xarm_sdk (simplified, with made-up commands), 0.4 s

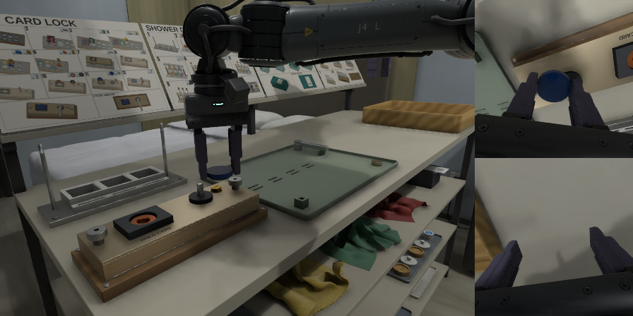R 428 -345 222, 0 0 -100, 0 100 0, 94. L 335 471 108, 0 -1 -100, 50 86 -1, 44. Base. Camera -42 778 271, 70 -65 -29, -69 -73 -3
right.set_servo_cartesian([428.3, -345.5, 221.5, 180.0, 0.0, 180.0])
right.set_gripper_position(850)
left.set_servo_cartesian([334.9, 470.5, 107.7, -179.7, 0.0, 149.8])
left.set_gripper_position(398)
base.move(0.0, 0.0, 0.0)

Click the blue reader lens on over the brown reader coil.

right.set_servo_cartesian([428.2, -345.5, 221.5, 180.0, 0.0, 180.0])
left.set_servo_cartesian([348.9, 566.3, 108.1, -180.0, -0.1, 149.8])
left.set_gripper_position(309)
base.move(-0.1, 0.0, 0.0)
